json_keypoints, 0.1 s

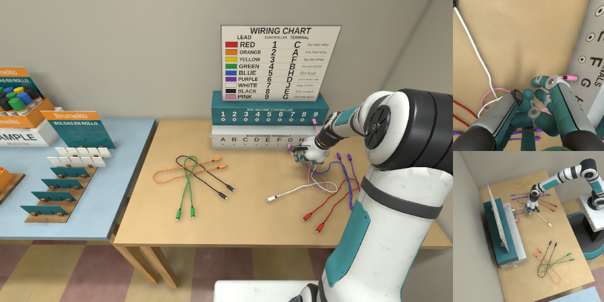R 601 -127 916, 27 13 -95, 70 -70 10, 19, tips 0 24 109, 19 -6 147, 12 17 147, 4 -7 126, 23 9 81. Base. Head 0 45. Camera 23 186 1557, 71 0 -71, 0 -100 0
{"arm": {"points": [569.0, -142.8, 1030.9, 587.1, -113.0, 914.4, 614.5, -140.4, 918.2], "thumb": [0.0, 23.6, 109.1], "index": [19.1, -6.2, 147.0], "middle": [11.7, 16.5, 147.0], "ring": [4.2, -7.4, 126.1], "little": [22.7, 9.2, 80.9]}, "base": [0.0, 0.0, 0.000], "head": [0.001, 0.785]}

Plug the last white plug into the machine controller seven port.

{"arm": {"points": [554.5, -132.4, 1027.6, 560.7, -95.4, 911.2, 602.0, -118.4, 915.8], "thumb": [0.0, 27.9, 100.2], "index": [19.9, -6.4, 147.8], "middle": [11.8, 16.3, 147.7], "ring": [10.6, -14.4, 114.8], "little": [20.1, 6.8, 93.4]}}
